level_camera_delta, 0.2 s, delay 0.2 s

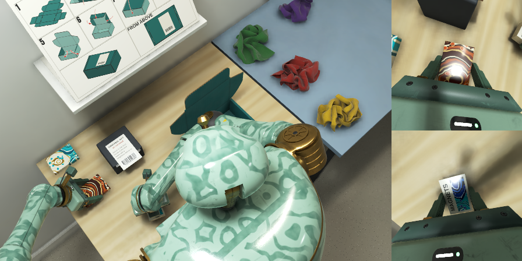R -177 1228 343, -6 98 17, 94 -1 35, 54. L -389 1227 400, 42 82 39, 68 0 -73, 69. Base. Camera 1253, -3 89 45, 100 3 0

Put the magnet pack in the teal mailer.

R500476499500500500497 L499475501500500500497 B500500500
